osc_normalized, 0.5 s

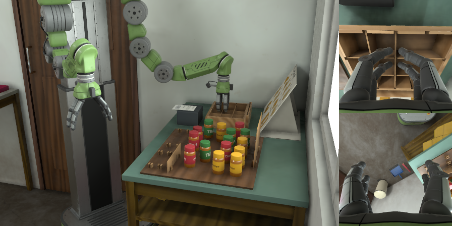R 462 -260 1021, 0 0 -100, 0 100 0, 126, tips 18 -74 147, 18 74 147, -18 74 147, -18 -74 147. L 353 535 864, 0 0 -100, -59 81 0, 11, tips 19 14 146, 18 -14 146, -18 -14 146, -18 14 146. Base. Camera 1670 -800 1502, -75 57 -33, 60 80 -2

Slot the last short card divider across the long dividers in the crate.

[0.000, 0.000, 0.000, 0.000, 0.000, 0.000, -1.00, 0.000, 0.000, 0.000, 0.000, 0.000, 0.000, 0.000, 0.000, 0.000, 0.000, 0.000, 0.000, 0.149, -0.338, 0.322, -0.007, -0.003, -0.295, 0.81, 0.000, 0.000, 0.000, 0.000, 0.000, 0.000, 0.000, 0.000, 0.000, 0.000, 0.000, 0.000, 0.000, 0.000, 0.000]
